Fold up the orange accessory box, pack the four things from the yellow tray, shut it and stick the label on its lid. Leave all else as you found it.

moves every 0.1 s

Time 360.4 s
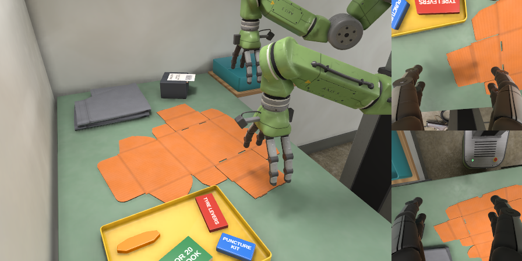C533 R548594492500600500527500404126t518426647i518574647m482574647r482426647e621556482 L548611389500600500473500596126t518574647i518426647m482426647r482574647e623566387

R501499500 L501499500
R501502500 L501502500
R501509500e500510500 L501509500e500509500
R501517500e500518500 L501517500e500518500
R501520500e500521500 L501520500e500522500
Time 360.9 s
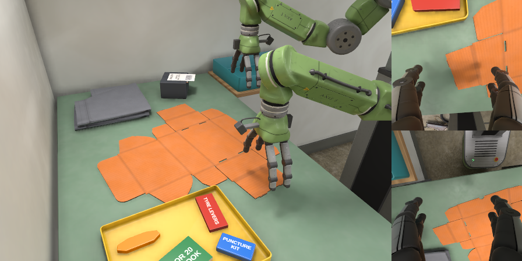C533 R548598492500600500527500404126t518426647i518574647m482574647r482426647e621560482 L548615389500600500473500596126t518574647i518426647m482426647r482574647e623570387

R501516500e500517500 L500516500e499518500
R501509499 L501509500e499511500
hold
hold
hold
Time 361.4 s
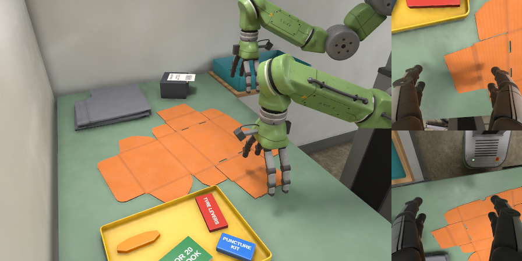C533 R548603492500600500527500404126t518426647i518574647m482574647r482426647e620565482 L548620389500600500473500596126t518574647i518426647m482426647r482574647e623575387

hold
hold
hold
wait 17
B500495501
B499484503
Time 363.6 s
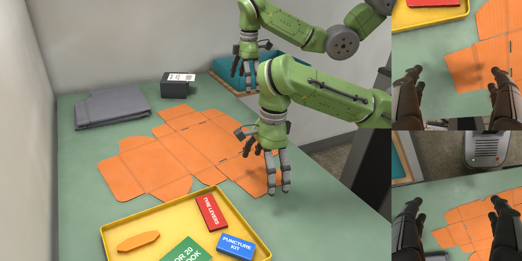C533 R548603492500600500527500404126t518426647i518574647m482574647r482426647e620565482 L548620389500600500473500596126t518574647i518426647m482426647r482574647e622575388

B499471505
R500501505 B499459507
B499450508
B498445510
B498443510
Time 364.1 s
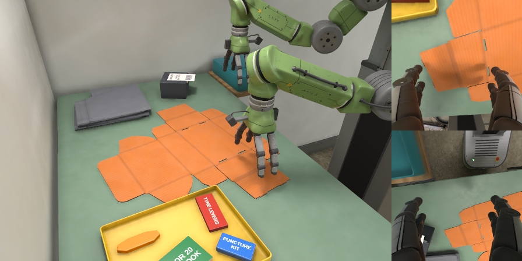C533 R541603511500600500529500404126t518426647i518574647m482574647r482426647e614565502 L544620408500600500471500596126t518574647i518426647m482426647r482574647e619575408

B499446510
B499452508
B499460507
B499471505
B500484503
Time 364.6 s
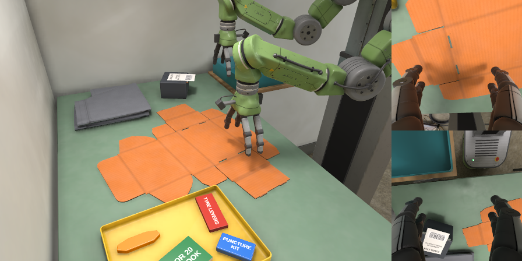C533 R533603531500600500532500405126t518426647i518574647m482574647r482426647e606565524 L539620428500600500468500595126t518574647i518426647m482426647r482574647e614575430

hold
hold
hold
hold
hold
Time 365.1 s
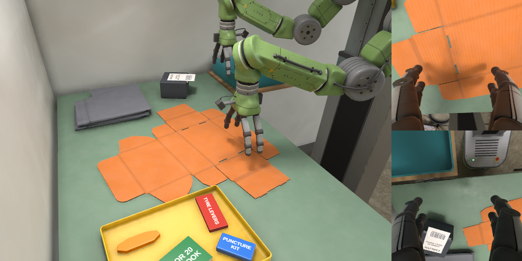C533 R534602530500600500532500405126t518426647i518574647m482574647r482426647e606565525 L539620427500600500468500595126t518574647i518426647m482426647r482574647e613575431

hold
hold
hold
hold
hold
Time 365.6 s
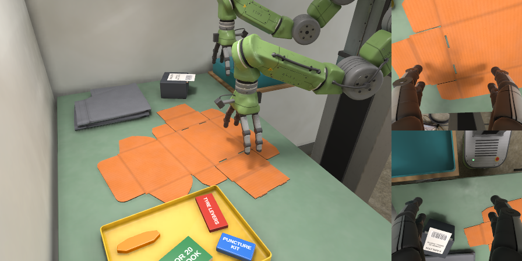C533 R533603532500600500532500405126t518426647i518574647m482574647r482426647e606565525 L538620428500600500468500595126t518574647i518426647m482426647r482574647e613575431

R487499487t500505500i500495500m500495500r500505500e488497501 L501499499500492500500t500494500i500506500m500506500r500494500
R472500475e475493501 L501499500500482500500t500489500i500511500m500511500r500489500
R462500467t500504500i500496500m500496500r500504500e465490499 L500500501500467500500t500489500i500512500m500512500r500488500
R463501462t500503501i500495501m500495501r500505501e464494496 L500500500500454500500t500491500i500511500m500511500r500489500
R476506456t500512503i500481504m500481504r500519504 L501499500500448500500t500494500i500511500m500511500r500489500
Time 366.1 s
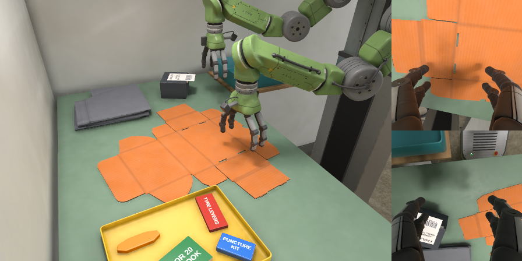C533 R520603519501600500532500405120t518432647i518568647m482568647r482432647e593562524 L538620428500600500430500572105t518561647i518440647m482440647r482560647e613576431

R493512451t500499500i500499500m500499500r500501500 L502499500500446500500t500495500i500511500m500511500r500489500
R506516448i500506498m500506498r500494498 L502499500500446500500t500495500i500511500m500511500r500489500
R511518447499498501500t500494498 L502500500500446500500t500493499i500511497m500511497r500489497
R504518447499495501500t500498499 L501499500499446500500t500492500i500511493m500511493r500489493
R493516447499491500500 L500500500499446500500t500491500i500512487m500512487r500488487
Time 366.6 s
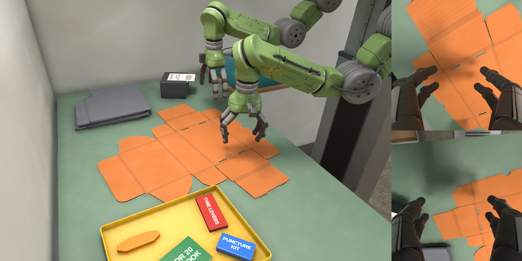C533 R519611492500600501535501406120t518432647i518568647m482568647r482432647e589567519 L539620428500600500401500483077t518551646i518458644m482458644r482542644e613578431

R485514447499490500500 L500500500500446500500t500491497i500511487m500511487r500489487
R483513447499490501500 L500500500500446500500t500491493i500504493m500504493r500496493
R483512448499490501500 L501499500500446500500t500491490i500503496m500503496r500497496
R485512450499490501500 L501499500500446500500t500490487
R488514460499492501500 L502500500500446500500t500490496i500507497m500507497r500493497
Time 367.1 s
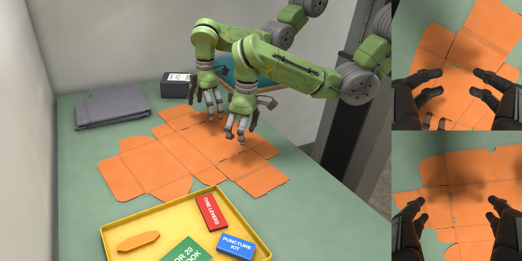C533 R511619465500600501551501414121t518431647i518568647m482568647r482432647e575566506 L538620428500600500459500409050t518535636i518469631m482469631r482531631e612579431

R492518472499495501500 L501499500500446500500t500502501i500500499m500500499r500500499
R496523486499497501500 L501499501500446500500t500501499i500499500m500499500r500501500
R499525495 L501499501500448500500t500498497i500502499m500502499r500498499
R500521500 L501500501500460500500t500491497i500512496m500512496r500488496
R501515501 L503499500500474501500t500499498i500499501m500499501r500501501
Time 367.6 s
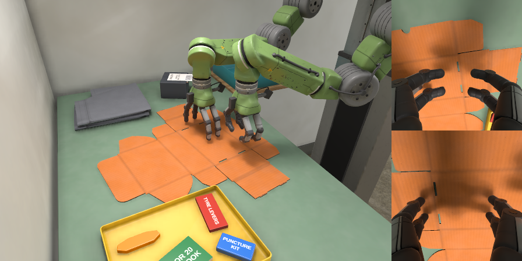C533 R508629457500600501556501417121t518431647i518568647m482568647r482432647e571567502 L539620428501600500541500409043t518531633i518472629m482472629r482528629e612579431

R501511501 L518499498501487501500t500502498i500495502m500495502r500505502
R501509501 L535498495503495502500
R502508501 L548498493505500503500
L549501492505501503500
L536515494503500502500
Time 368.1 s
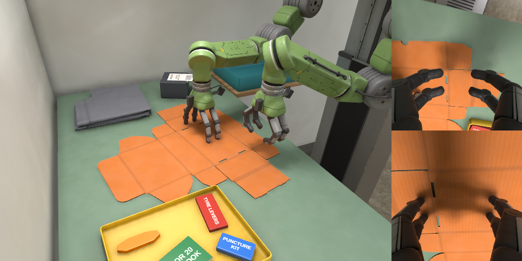C533 R508632457499600499556500417122t519431647i518569646m482569646r482431646e571568502 L554619426496600505556506417046t518531631i518470631m482470631r482530631e630582431

L520526497502500500500
Ri500500501 L507521499
Rt500502501r500501501 L501508500500500500500
hold
hold
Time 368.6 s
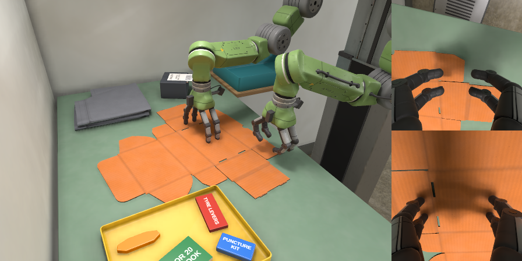C533 R508632457500600500556500417122t519431647i518569647m482569646r482431647e571568502 L561626425495600507556509417046t518531631i518469631m482469631r482531631e638583432

R502509501t499502500m500500501 L501511502
R502511501 L501522503500499500500
L500523504
L498517504500499500500
L496510504
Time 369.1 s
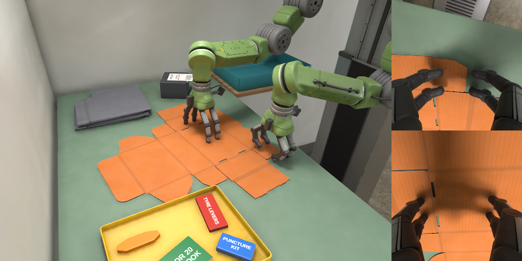C533 R508632457499600499556500417122t518431646i518569647m482569647r482431647e571568502 L562634426495600507556509418046t518531631i518469631m482469631r482531631e640583432

L496506505
L495503507
Rt500503501m500500499 L494502507
L495502505
Rr500502500 Lt500496500
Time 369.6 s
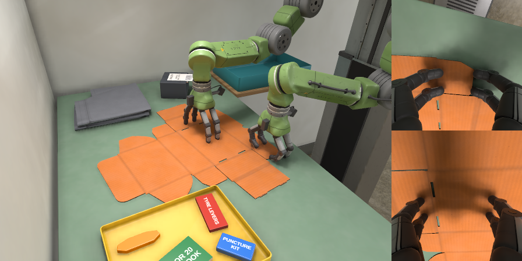C533 R508632457499600499556500417122t518430646i518568647m482568647r482430647e571568502 L560636429495600506557508418050t518535631i518469631m482469631r482534630e638583432

Lt500495500r500496500
Ri500501500 Lt500494500
L497501502t500493500r500495500
L498499501
Rt500504501i500501500r500503501 L498495501t500492500r500494500
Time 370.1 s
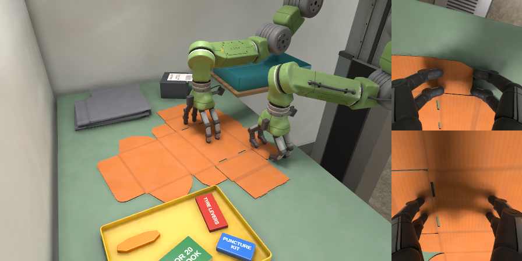C533 R508632457500600499556500417122t518430646i518568647m482569646r482431646e570567502 L560635429495600506557508418049t518534631i518469631m482469631r482533631e638583432

L498492501t500492499
R502511502i500501500 L497490502t500492498r500495499
L496487504r500495499
Rt500504502m500500501 L494483507t500492497r500495499
L491480511
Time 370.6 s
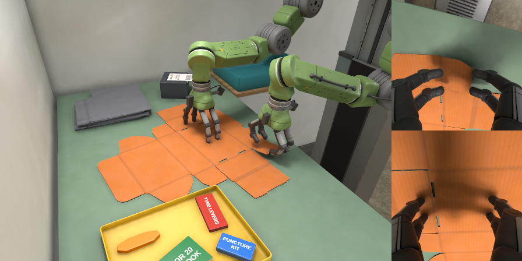C533 R508632457499600500556500417122t518431646i518569646m482569646r482431646e571567502 L560630429495600507557508418048t518533632i518469631m482469631r482532631e637583432

Rr500503502 L489479514
L485480518t500491497r500495499
L483484523t500492497r500495499
L480491527
L479498528r500499501
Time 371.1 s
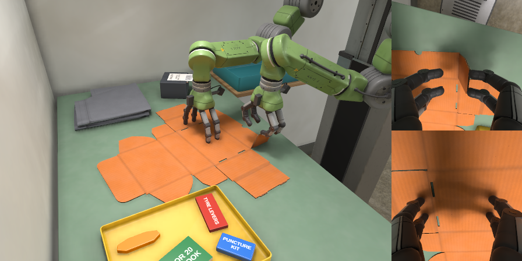C533 R508632457499600499556500417122t518431647i518569646m482569647r482432647e571568502 L553620439495600506557508418040t518526628i518469631m482469631r482526627e629582432

Rt500505501i500500501r500502500 L480506527t500499501r500502503
Rm500499500 L481512525t500502502r500505504
L483519522t500504503r500507505
Rm500498500 L486524519t500505503r500508505
Ri500498501 L490526515t500505502r500504500
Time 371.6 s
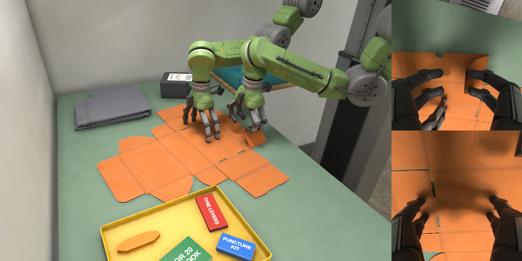C533 R508632457499600500556500417122t518432647i518570647m482569647r482432647e571567502 L544627451496600506557508418042t518527630i518469631m482469631r482530632e620582434

Rr500500501 L493523512t500504501r500501499
L496503507
L498481503r500500499
Ri500498501r500500499 L500469499
Rm500499500r500500499 L503468494t500499500i500503500m500503500r500497500
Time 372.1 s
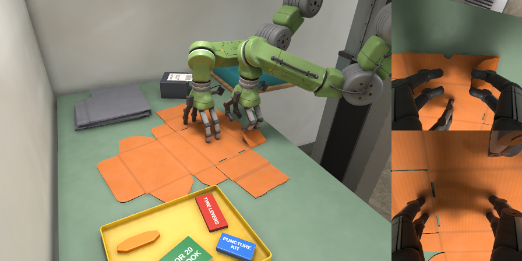C533 R508632457499600499556500417122t518432647i518569647m482569647r482432647e571567502 L542625455495600507557509418046t518531631i518469631m482469631r482531630e618581435

L508471485499500499500t500493499i500508500m500508500r500491500
Ri500498500 L514476477498500498500t500490499i500512500m500512500r500488500
L519486471497500497500t500488500i500511500m500511500r500489500
L522496468496500497500t500495498i500509496m500509496r500491496
Rt500504501i500497501r500500501 L521501468496500497500t500504500i500501500m500501500r500499500
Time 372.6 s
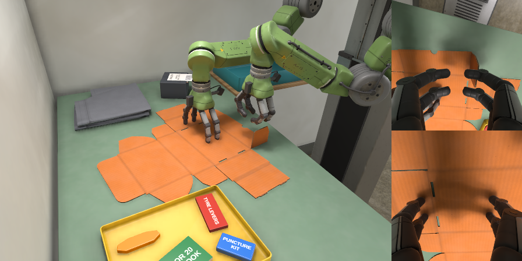C533 R508632457499600500556500417122t518431647i518569646m482568646r482432646e571567502 L550615443497600504557505418021t518519630i518482630m482482630r482518630e623581433

L518502473496500497500t500501501i500500501m500500501r500499501
Rt500504501 L510502484t500498501
Rm500500501 Lt500498500i500502500m500502500r500499500
L500501499t500492496i500513494m500513494r500488494
Lt500497500i500501500m500501500r500500501
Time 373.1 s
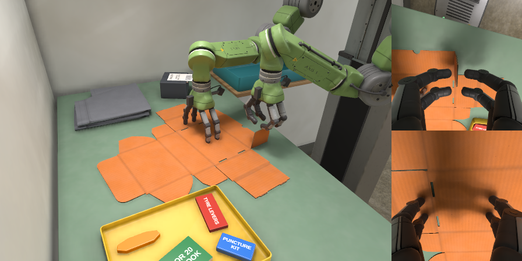C533 R508632457499600499556500417122t518431646i518569646m482568647r482431647e571568502 L555615435500600500557500418017t518518630i518486629m482486629r482515629e627580432

Ri500497502 L500502500t500499501i500497502m500497502r500503502
L499512500i500494503m500494503e503499500
L498523499499499499500
L499529499r500501500
Rr500500499 L500527499500500500500i500499500m500499500
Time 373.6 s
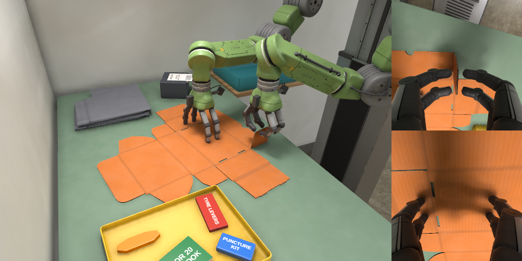C533 R508632457499600499556500417122t518431646i518569647m482568647r482431647e571567502 L555621435501600499558499418018t518517631i518484631m482484631r482517631e628581432

Ri500496501m500501500 L500517499
L500506499
hold
Rt500504502r500500501 Lt500497500i500503500m500503500r500497500
Lt500495500i500505500m500505500r500495500
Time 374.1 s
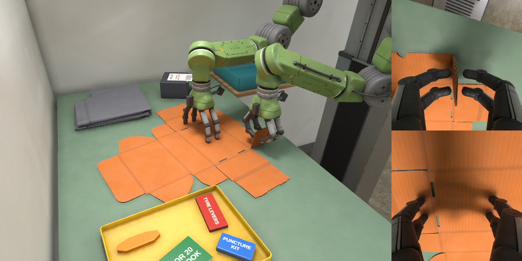C533 R508632457499600499556500417122t518431646i518569647m482568647r482431646e571567502 L556627435501600500557499418018t518517631i518483631m482483631r482517631e630582432

Lt500495500i500505500m500505500r500495500
Lt500496500i500505500m500505500r500495500
Lt500497500i500505500m500505500r500495500
Rm500501499 Lt500497500i500505500m500505500r500495500
Rt500504501 Lt500497500i500505500m500505500r500495500
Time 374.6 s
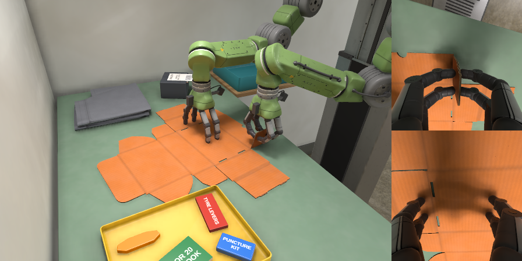C533 R508632457499600499556500417122t518431647i518569647m482568647r482431647e571567502 L556627435501600500557499418003t519510631i518491631m482491631r482509631e630582432

Rm500502499 Lt500496500i500505500m500505500r500495500
Lt500500499i500501499m500502499r500498499
Rr500501500 Lt500496496i500508494m500508494r500492494
Lt500492493i500514489m500515489r500485489
Rm500499501 Lt500489493i500518487m500518487r500482487
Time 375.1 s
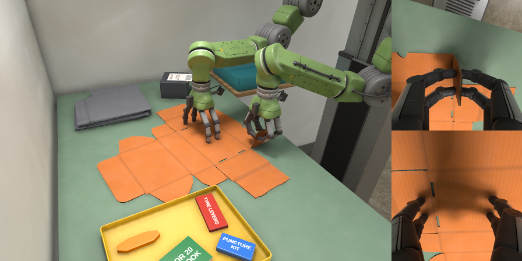C533 R508632457499600500556500417122t518431647i518569646m482570646r482431647e571567502 L555627435500600500557500418000t519508630i518492630m482492631r482508631e630582432

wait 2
Ri500495502 Lt500491494
Lm500519487
Rm500498500
R503509502
R503502502
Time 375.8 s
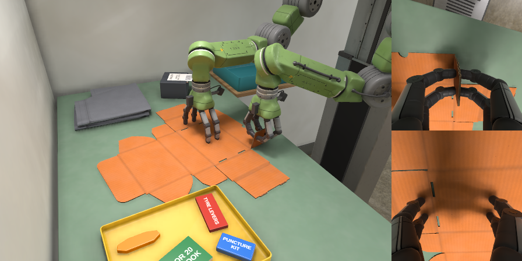C533 R508632457500600500556500417122t518431647i518569646m482569646r482431647e571567502 L555627435500600500557500418000t519507629i518492630m482492631r482507630e630582432

R504494502
R506492503500502500500i500495502 L504500497499501500500
R509494503500504500500t500499499i500499500 L508500497500503500500
R517498505500506500500t500497499i500503499m500501500 L512500495500506500500
R523499507500508500500 L516500493500508500500
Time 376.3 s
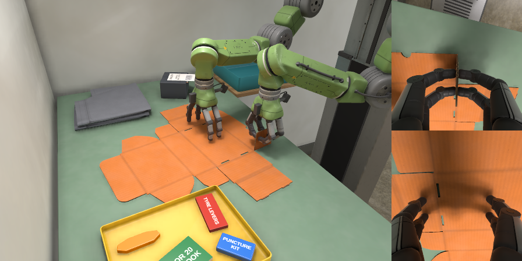C533 R512630458500600500552500414116t518433647i518566648m482568646r482432647e574568504 L557627434500600500554500416000t519507629i518493630m482493631r482507630e633582432

R528500508500510500500i500503499 L518500492500510500500
R530500508500511500500t500499500 L519500491500511500500
R529500507500511500500 L517500491499511500500
R525500506500510500500 L514500492499510500500
R519501505500507500500 L510500495500508499500
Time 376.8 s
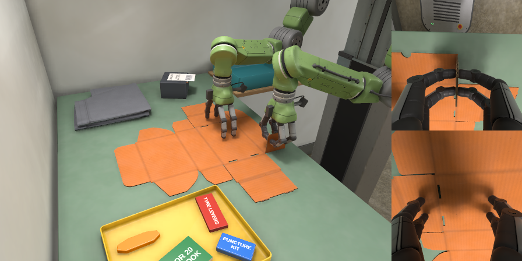C533 R526630462499600500535500406121t518431647i518569647m482569646r482432647e586573511 L566627429500600500537500407000t519507629i518493630m482493631r482507630e641581432

R513502503500505499500 L507500497500505499500
R507509501 L504500498
R502516500
R501513501500500500500 Lt500492495m500518486r500483489
R501511502 L500501501500501500500
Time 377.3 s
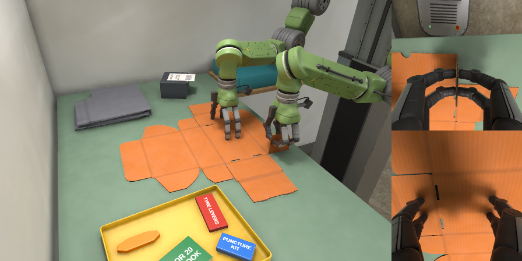C533 R529632462500600500530500405123t519430646i518569646m482569646r482430646e588574512 L568627428500600500533500406000t519507629i518493630m482493631r482507630e642581432

hold
Rm500499500
Rm500499501 Lt500494497i500514491m500514490r500487492
Ri500499501 Lt500498499i500505497m500505497r500495498
Rt499502501r500502501 L500500500500500500500t500501500i500499500m500499500r500500501
Lt500501500r500501500
Rt499503500r500503501 L500501500t500502500i500498500m500498500r500502500
Rm500499500 Lt500503500i500498500m500498500r500503500
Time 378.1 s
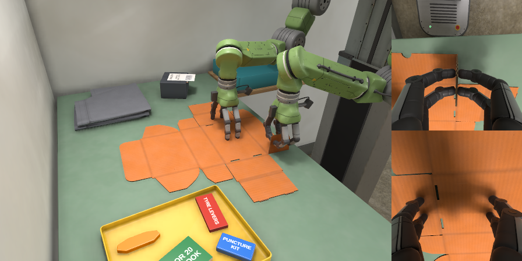C533 R529632462500600500530500405123t519430646i518569647m482569647r482430646e588574512 L568627428500600500533500406001t519508630i518491631m482491631r482508631e642581432

Rt499503501 Lt500506501i500494500m500493500r500506500
Rt499503501i500498500m500498500 Lt500507501i500492500m500492500r500508500
hold
Rr500503502 Lt500503500
Rt499504502i500498501m500498501r500504502 Li500499500
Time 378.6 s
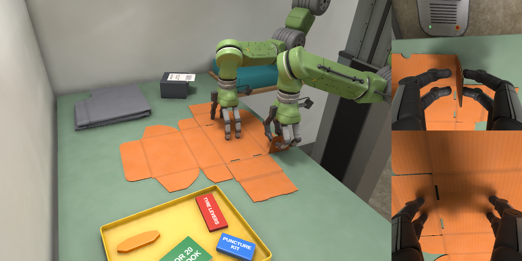C533 R529632462500600500530500405123t518430646i518569646m482569646r482430646e588574512 L568627428500600500533500406018t519516630i518483631m482483631r482517631e643581432

hold
L499497500t500502500i500498499m500498499r500502500
Rt500504501 L499484498t500507501i500493500m500493500r500507500
Ri500497501r500504501 L498470494t500513501i500487500m500488500r500512500
Rr500505501 L488469484503500501500t500512501i500488500m500488500r500512500
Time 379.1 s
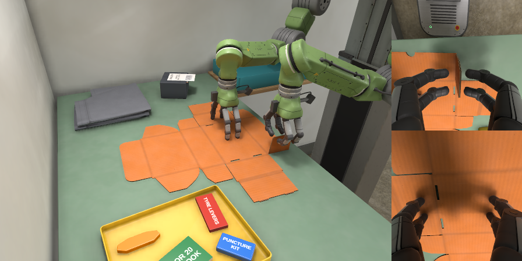C533 R529632462499600500530500405123t518431646i518569646m482569646r482430647e588574512 L568621427500600500533500406032t519524631i518477631m482477631r482523631e641580432

L476477474505500501500
Ri500497502m500497502 L466489468505500501500
Rt500504502i500496502 L459497467505500501500m500499500r500501500e458494489
L456501469t500500499e456493486
L454501472e456492485
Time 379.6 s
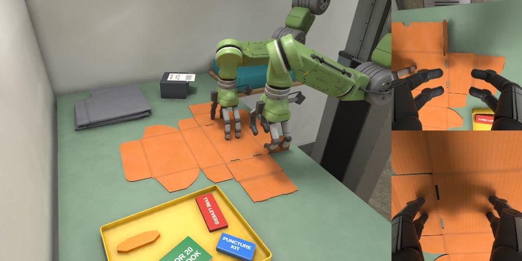C533 R529632462500600500530500405122t518431647i518569647m482569647r482431646e588573512 L551615412498600508533508406047t519532631i518469630m482469631r482531631e622577428

Rt500505501 L453502474
L454502475
Rm500497500 L455507477
Ri500496501 L458515480
L469526489
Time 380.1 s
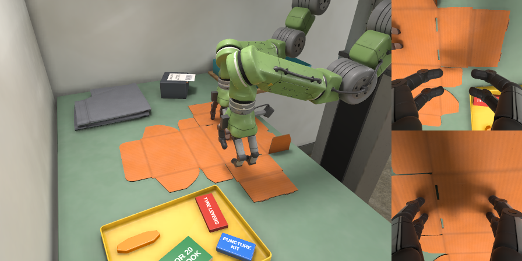C533 R529632462499600500531500405122t519431646i518569647m482569647r482432646e588573512 L529618399499600508533508406047t519531631i518469630m482469631r482531631e600572419

Rr500504502 L481534498
L491535504
Rm500497501 L496530505
Rt500505501 L498524505
L498516504
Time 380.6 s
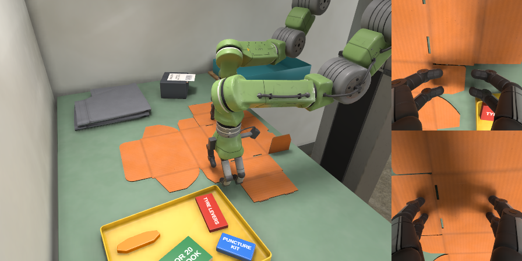C533 R529632462499600500531500405122t519431647i518569646m482569646r482431647e588573512 L523633399498600508533508406047t519531631i518469630m482469631r482531631e597572419

L498510505
Ri500496502 L497506507
L497504509
L497503509
Rm500498501 L498502507t500499500
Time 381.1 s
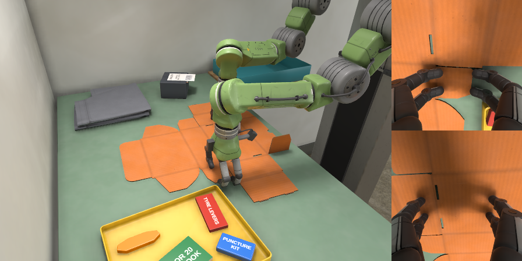C533 R529632462499600500531500405121t519432646i518569647m482568647r482431647e588573512 L522636402498600507533507406049t519534631i518469630m482469631r482533630e597572420

Lt500497500
Rt500504502i500496501 Lt500495500r500496500
Rm500499501 L499503504501500500500
Rr500505501 Lt500494499r500495500
Lt500493499r500494500
Rt499504501 L499500504t500495500i500501500m500501500r500495500
Rm500500501 L499496504i500505499m500505499r500493499
